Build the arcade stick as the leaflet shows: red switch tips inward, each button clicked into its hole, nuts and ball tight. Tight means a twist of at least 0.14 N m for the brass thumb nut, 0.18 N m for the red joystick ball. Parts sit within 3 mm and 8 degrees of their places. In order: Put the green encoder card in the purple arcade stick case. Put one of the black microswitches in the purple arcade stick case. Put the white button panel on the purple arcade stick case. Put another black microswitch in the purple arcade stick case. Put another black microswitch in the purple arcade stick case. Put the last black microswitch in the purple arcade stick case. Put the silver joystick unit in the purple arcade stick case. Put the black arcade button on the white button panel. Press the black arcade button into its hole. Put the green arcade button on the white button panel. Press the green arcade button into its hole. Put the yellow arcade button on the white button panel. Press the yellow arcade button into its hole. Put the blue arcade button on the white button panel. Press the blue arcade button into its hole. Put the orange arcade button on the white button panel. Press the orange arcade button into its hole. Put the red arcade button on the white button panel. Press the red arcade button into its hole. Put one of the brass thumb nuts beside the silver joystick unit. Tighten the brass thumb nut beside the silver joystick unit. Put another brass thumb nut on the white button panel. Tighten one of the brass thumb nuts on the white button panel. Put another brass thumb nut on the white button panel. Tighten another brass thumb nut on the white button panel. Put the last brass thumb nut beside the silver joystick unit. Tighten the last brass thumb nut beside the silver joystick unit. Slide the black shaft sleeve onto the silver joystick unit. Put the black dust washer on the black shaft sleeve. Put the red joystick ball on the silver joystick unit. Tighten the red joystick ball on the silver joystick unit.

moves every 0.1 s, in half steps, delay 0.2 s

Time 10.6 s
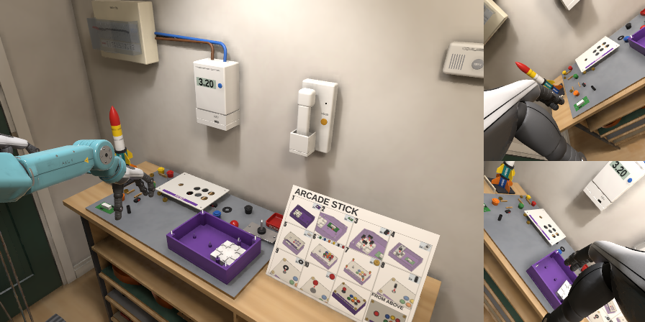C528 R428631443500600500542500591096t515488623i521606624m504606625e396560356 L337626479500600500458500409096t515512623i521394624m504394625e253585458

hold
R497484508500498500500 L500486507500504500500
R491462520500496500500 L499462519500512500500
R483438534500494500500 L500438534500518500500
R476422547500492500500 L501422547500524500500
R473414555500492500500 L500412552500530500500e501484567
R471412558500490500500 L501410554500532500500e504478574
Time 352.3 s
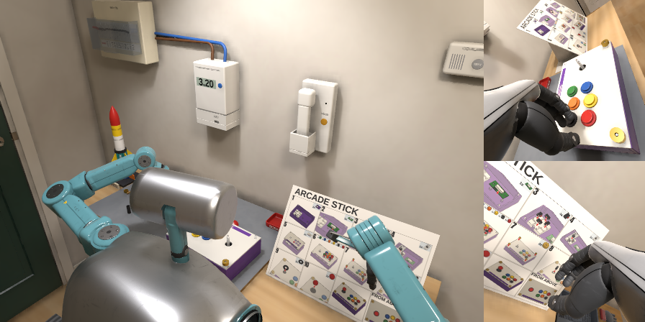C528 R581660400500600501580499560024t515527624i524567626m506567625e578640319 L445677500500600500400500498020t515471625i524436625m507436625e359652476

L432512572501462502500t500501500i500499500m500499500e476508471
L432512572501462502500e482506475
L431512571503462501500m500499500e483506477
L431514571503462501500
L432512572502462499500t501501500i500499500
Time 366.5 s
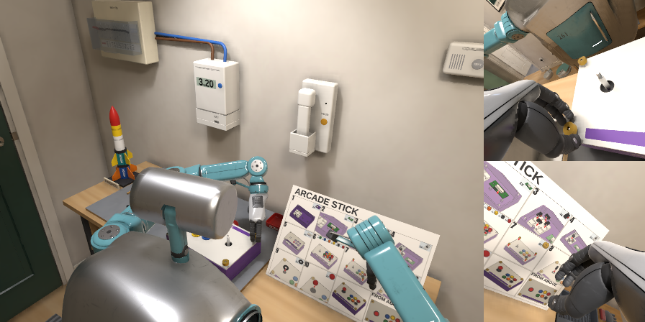C528 R581660400500600501580499560024t515527624i524567626m506567625e578640319 L511687476500600500492500600025t516473624i524433626m507433625e442649498

L500498500499396498500
L499498498499396498500e419470510
L499498498499398498500
L499500498499404498500
L500500500498408496500e470450492
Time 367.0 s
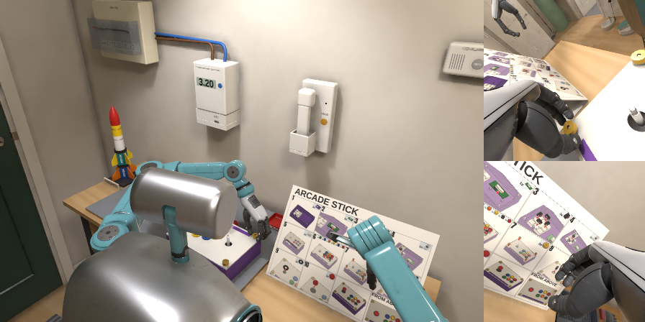C528 R581660400500600501580499560024t515527624i524567626m506567625e578640319 L511687477499600501416499555025t516473624i524433626m507433625e421643501

L500500500499410498500
L499498498499410498500e513478494
L502498499499408498500
L503500501499402498500
L502498499500398500500
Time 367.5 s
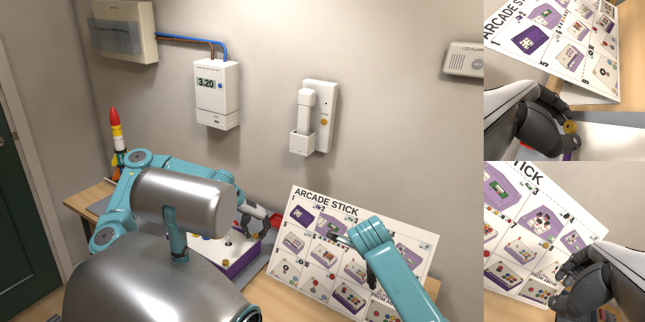C528 R581660400500600500580499560024t515527624i524567626m506567625e578640319 L511687477500600500406500465025t516473624i524433626m507433625e422634499

L502500499500396500500e588468471
L500500500502396499500e594462460
Re498498496 L500500500501396502500e591468454
L500498500501398502500t499496500i500506499m500505500e587476450
L500502500501398502500e579478447
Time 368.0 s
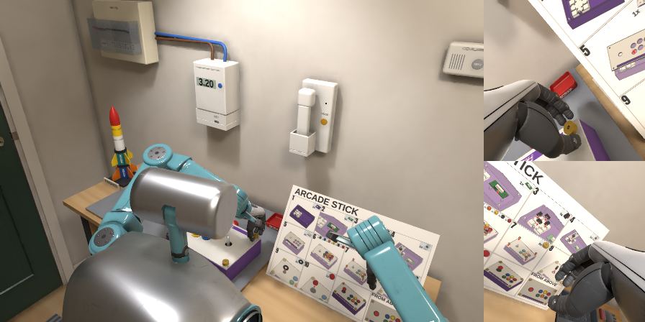C528 R581660400501600500580499560024t515527624i524567626m506567625e577640319 L511687477501600500464500407025t516473624i524433626m507433625e443625491

L500500500501396502500i500505500m500505500e570474442
L499500498500396500500t501500500i500499500m499500500e562470437
L500500500500416500500t501495498i499501499m499501499e544480452
L500498500500456500500t502489497i499504498m499503498
L500500500500506500500t502486496i499506499m500506498
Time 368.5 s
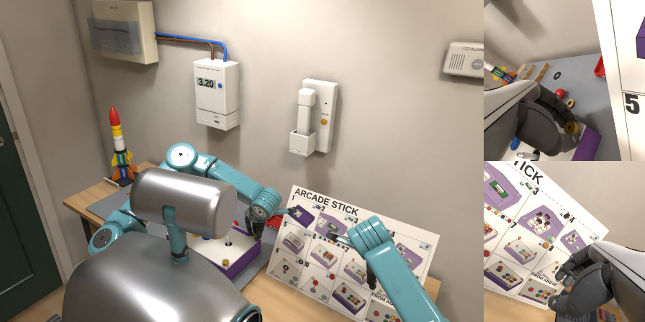C528 R581660400501600500580499560024t515527624i524567626m506567625e577640319 L511687477500600500555500416018t515471624i524438625m506438625e461619477

L501500502500558500500
L499500503500592500500t501487496i499506498
L499500503500604500500t501486496i499507498m500504499
L500500500500606500500
L500500500500606500500
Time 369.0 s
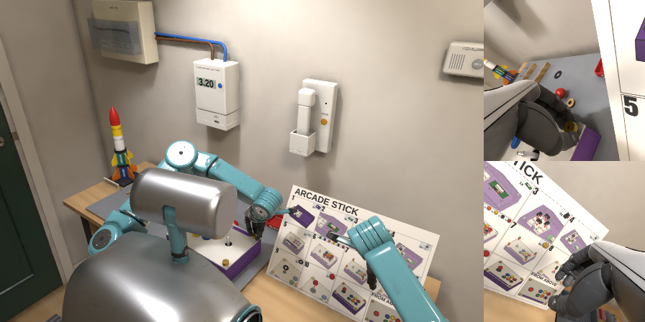C528 R581660400500600501580499560024t515527624i524567626m506567625e577640319 L511687477500600500523500403013t515468624i523440625m506441624e452617482

L500500500500606500500
L500500500500604500500e408518544
L500500500500604500500t501488496i499506498
L499500498500606500500t501489497
L499500498500604500500
